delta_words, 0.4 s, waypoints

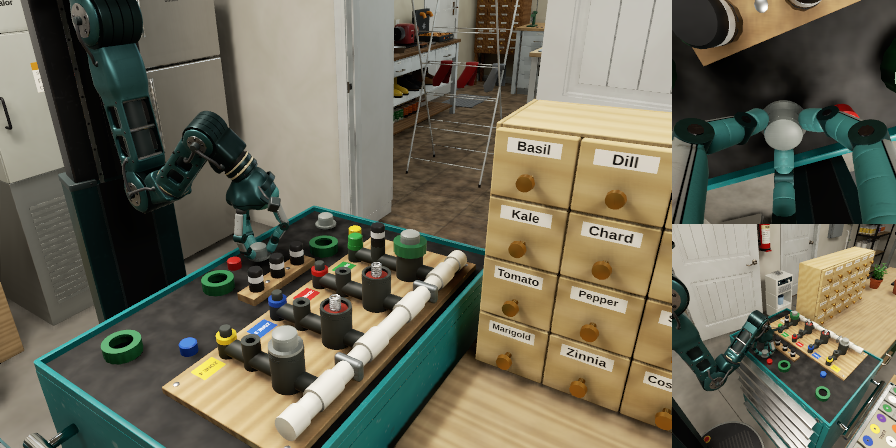R -173 489 951, 0 100 0, -100 0 -7, 31, tips 0 -24 152, 20 12 153, -20 12 153. Base. Camera 504, -2 42 91, 100 4 0

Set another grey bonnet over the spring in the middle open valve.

R right 9 up 37 near 16 tipaway 0 close 18t500515493i481489489m519489489 B500500500
